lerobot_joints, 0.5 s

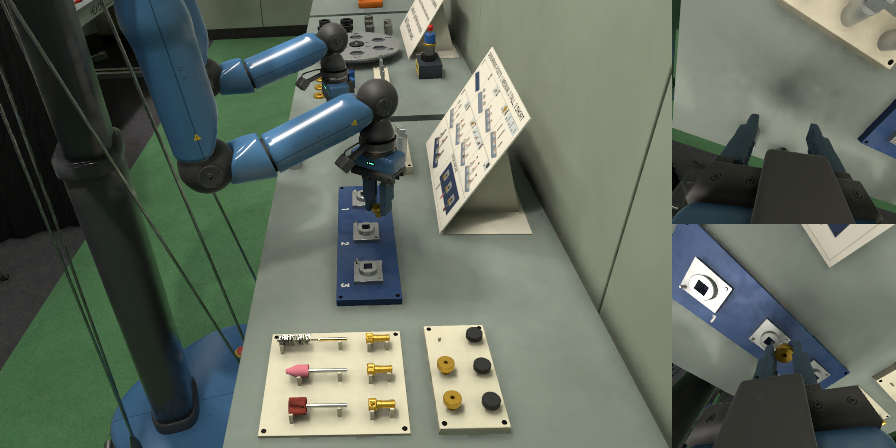R joints -4 -2 109 0 -107 -35, 418 -192 96, 0 0 -100, 63 -77 1, 25. L joints 0 1 105 0 -106 0, 439 216 89, 0 0 -100, 0 -100 0, 69. Torso joints 809. Base. Camera 131 -1085 707, 18 80 -57, 97 -25 -5
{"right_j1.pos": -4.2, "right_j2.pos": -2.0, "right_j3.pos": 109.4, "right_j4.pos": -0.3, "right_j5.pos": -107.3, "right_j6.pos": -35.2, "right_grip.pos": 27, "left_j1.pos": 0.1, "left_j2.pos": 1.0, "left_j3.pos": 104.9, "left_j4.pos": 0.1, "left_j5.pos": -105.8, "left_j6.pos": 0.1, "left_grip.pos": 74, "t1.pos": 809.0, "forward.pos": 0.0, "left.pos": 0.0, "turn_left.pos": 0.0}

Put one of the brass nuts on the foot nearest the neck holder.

{"right_j1.pos": -23.0, "right_j2.pos": 2.0, "right_j3.pos": 103.5, "right_j4.pos": 0.0, "right_j5.pos": -105.4, "right_j6.pos": -37.7, "right_grip.pos": 0, "left_j1.pos": 0.1, "left_j2.pos": 1.0, "left_j3.pos": 105.0, "left_j4.pos": 0.2, "left_j5.pos": -105.8, "left_j6.pos": 0.1, "left_grip.pos": 74, "t1.pos": 809.0, "forward.pos": 0.0, "left.pos": 0.0, "turn_left.pos": 0.0}
